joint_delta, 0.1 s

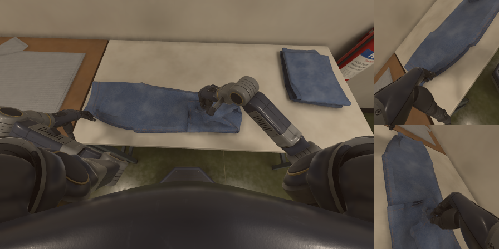R joints 57 40 -89 112 39 -71 5, 427 -80 908, 0 0 -100, 75 66 0, 0, tips 15 38 126, 22 52 126, 1 51 126, -13 47 122, -28 50 110. L joints 44 21 19 96 23 -111 -75, 326 460 879, -14 5 -99, -91 38 15, 96, tips 15 12 123, 21 -106 124, 4 -106 125, -13 -107 122, -28 -104 102. Torso joints 621. Base. Head 0 66. Camera 92 0 1458, 41 0 -91, 0 -100 0

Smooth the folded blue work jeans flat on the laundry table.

R475497516491479493530500t505544477i497476489m503488493r500501499l500500500 Lt500500500i500500500m500501501r500500500l500500500 B500500500
